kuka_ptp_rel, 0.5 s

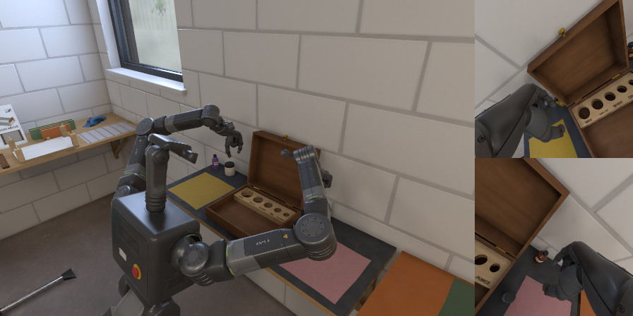R joints 129 47 -95 90 84 -78 43, 602 -244 204, -1 0 -100, 100 2 -1, 27, tips 15 18 125, 15 75 125, 6 43 74, -10 40 66, -21 39 60. L joints 139 37 -93 96 91 -87 60, 535 136 272, 0 -3 -100, -100 -1 0, 26, tips 15 -18 125, 15 -73 125, 6 -44 74, -10 -40 66, -21 -39 60. Torso joints 161. Base. Camera -272 -759 861, 60 65 -46, 72 -69 -3

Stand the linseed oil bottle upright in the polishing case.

R: PTP_REL {A1 -4.09, A2 -3.92, A3 -0.44, A4 -8.10, A5 -1.45, A6 4.46, A7 -3.39}
R: GRIP(19.6)
R: SET_thumb({thumb_x 0.0, thumb_y 5.6, thumb_z -0.3})
R: SET_index({index_x 0.1, index_y -5.0, index_z -0.2})
R: SET_ring({ring_x 0.0, ring_y 1.0, ring_z -0.3})
R: SET_little({little_x -0.2, little_y 0.0, little_z -1.0})
L: PTP_REL {A1 -10.50, A2 4.54, A3 -3.17, A4 -4.58, A5 -7.72, A6 10.24, A7 -7.05}
L: GRIP(15.0)
L: SET_thumb({thumb_x 0.0, thumb_y -3.3, thumb_z -0.5})
L: SET_index({index_x 0.0, index_y 4.5, index_z -0.5})
L: SET_ring({ring_x 0.0, ring_y -1.0, ring_z -0.3})
L: SET_little({little_x -0.1, little_y 0.0, little_z -1.0})
